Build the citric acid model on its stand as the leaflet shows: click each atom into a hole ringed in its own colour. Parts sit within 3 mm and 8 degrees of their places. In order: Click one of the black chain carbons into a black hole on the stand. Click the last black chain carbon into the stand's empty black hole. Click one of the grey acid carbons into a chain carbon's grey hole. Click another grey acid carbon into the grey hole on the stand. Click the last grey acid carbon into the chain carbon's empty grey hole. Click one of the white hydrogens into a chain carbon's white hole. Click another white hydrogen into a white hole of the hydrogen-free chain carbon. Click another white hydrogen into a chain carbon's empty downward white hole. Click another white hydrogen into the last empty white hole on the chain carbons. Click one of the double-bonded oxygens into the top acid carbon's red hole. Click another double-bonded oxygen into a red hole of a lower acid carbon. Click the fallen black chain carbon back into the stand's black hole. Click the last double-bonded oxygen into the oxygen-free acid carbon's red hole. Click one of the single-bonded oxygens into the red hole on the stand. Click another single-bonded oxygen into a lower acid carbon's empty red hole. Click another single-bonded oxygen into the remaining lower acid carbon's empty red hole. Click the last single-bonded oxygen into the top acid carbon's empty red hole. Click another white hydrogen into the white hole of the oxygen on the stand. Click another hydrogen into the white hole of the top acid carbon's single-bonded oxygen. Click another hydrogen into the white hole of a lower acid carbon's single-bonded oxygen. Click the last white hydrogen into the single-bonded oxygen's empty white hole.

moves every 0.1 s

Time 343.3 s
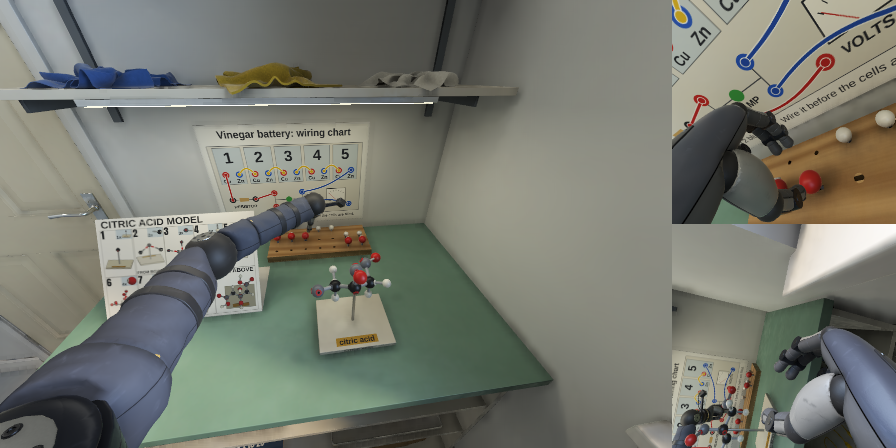C533 R595616259436478574566535567041t516519624i524575626m506574626r490540566l478540560e550617153 L472620431486597522536525410041t515481624i524425625m506425625r490459566l478461560e440574332 E522533

hold
hold
L500499500
L500501500500499500500
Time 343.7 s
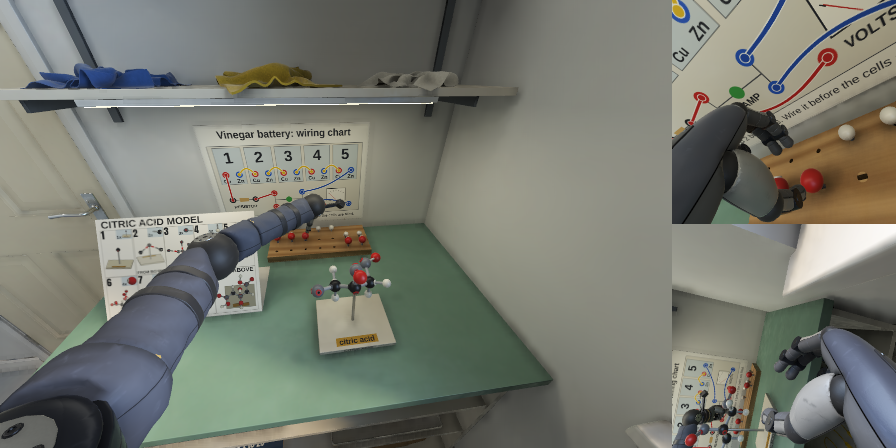C533 R595616259436478574566535567041t516519624i524575626m506574626r490540566l478540560e550617153 L471620431486597522536526410041t515481624i524425625m506425625r490459566l478461560e440574332 E522533

L500509500
L499517499501499500500
L497519500501499499500
L498517501500499499500
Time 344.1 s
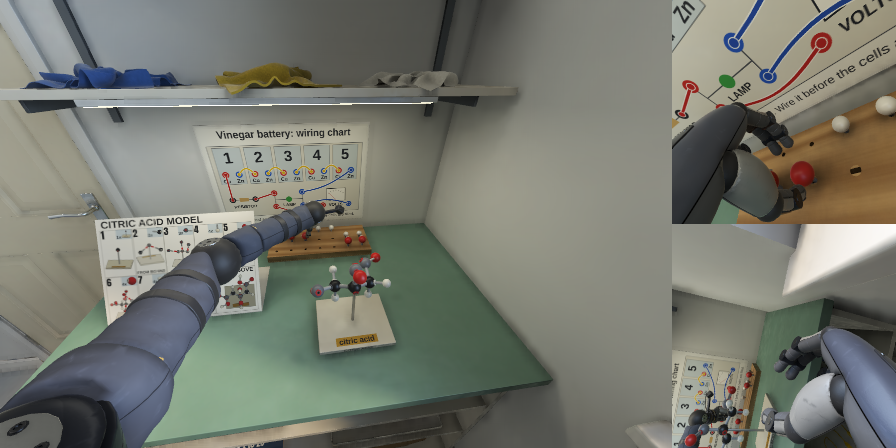C533 R595616259436478574566535567041t516519624i524575626m506574626r490540566l478540560e550617153 L470627431486597522538526411041t515481624i524425625m506425625r490459566l478461560e441577331 E522533

L499515501
L500513501
L499508501
hold
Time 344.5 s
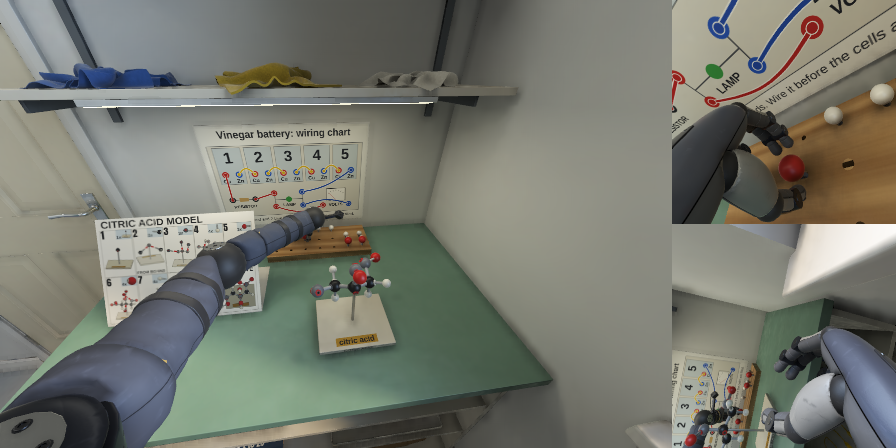C533 R595616259436478574566535567041t516519624i524575626m506574626r490540566l478540560e550617153 L470632432486597522538526411041t515481624i524425625m506425625r490459566l478461560e443579331 E522533

hold
Lt500496500i500503500m500504500
Lt500495500
Li500504500m500504500
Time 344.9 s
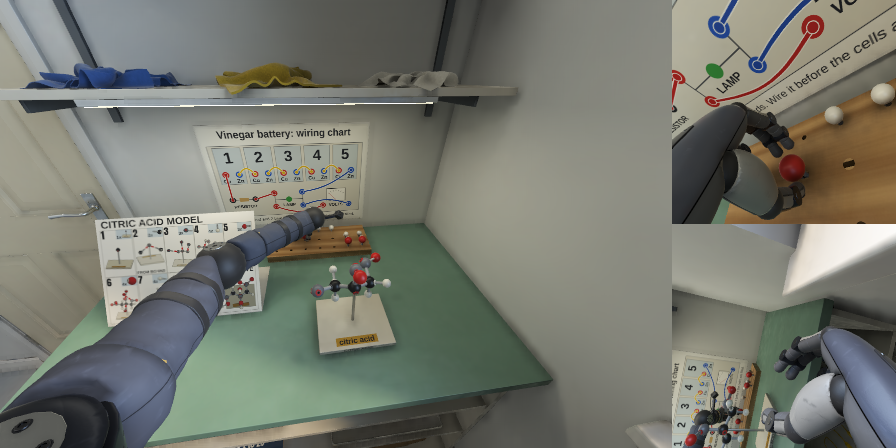C533 R595616259436478574566535567041t516519624i524575626m506574626r490540566l478540560e550617153 L470632432486597522538526411034t515478624i524428625m506428625r490459566l478461560e443579331 E522533

Lt500497500i500503500m500504500
Lt500497500i500503500m500504500
Li500503500m500504500
Lt500497500i500503500m500504500
